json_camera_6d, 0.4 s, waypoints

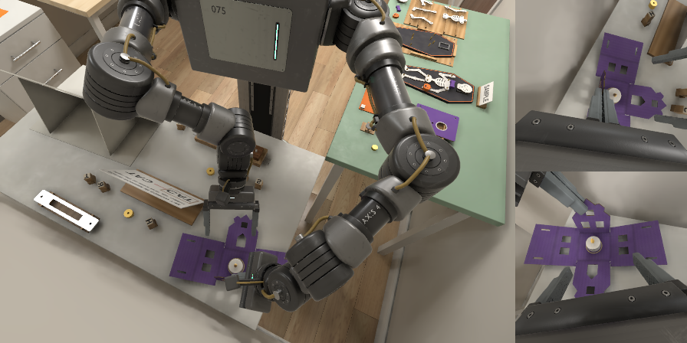R -71 155 700, -6 94 34, -100 -3 -9, 110. L -50 257 627, -56 30 77, 18 -87 46, 1. Base. Camera 767, 1 -47 -88
{"right": {"position": [-0.071, 0.155, 0.700], "rotation": [0.073, 0.344, -0.936, -0.996, -0.030, -0.088], "gripper": 0.110}, "left": {"position": [-0.050, 0.257, 0.627], "rotation": [-0.809, -0.398, -0.432, 0.179, -0.867, 0.465], "gripper": 0.001}, "base": [0.000, 0.000, 0.000]}

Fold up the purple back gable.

{"right": {"position": [-0.058, 0.155, 0.696], "rotation": [0.315, 0.328, -0.891, -0.944, 0.210, -0.256], "gripper": 0.110}, "left": {"position": [-0.029, 0.279, 0.615], "rotation": [-0.799, -0.454, -0.395, 0.255, -0.850, 0.462], "gripper": 0.000}, "base": [0.000, 0.000, -0.001]}
